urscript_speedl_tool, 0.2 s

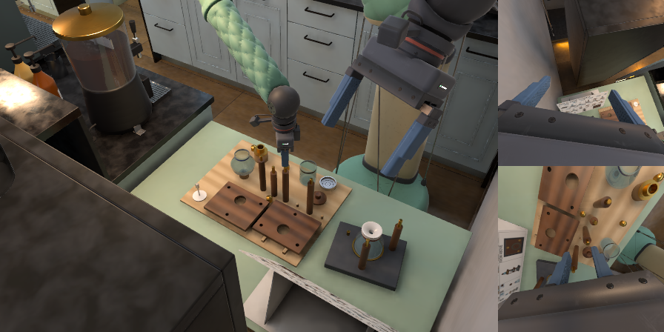R 46 931 932, 0 100 -1, -1 1 100, 38. L 118 391 415, -49 81 -33, -49 6 87, 110. Camera 1164, -5 72 69, 100 7 0

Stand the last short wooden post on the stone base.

speedl(in_tool([0.102, 0.132, 0.079, 0.00, 0.00, 0.00]), a=5) # right
rq_move(166) # right
speedl(in_tool([0.000, 0.001, 0.000, 0.00, 0.00, 0.00]), a=5) # left
rq_move(0) # left
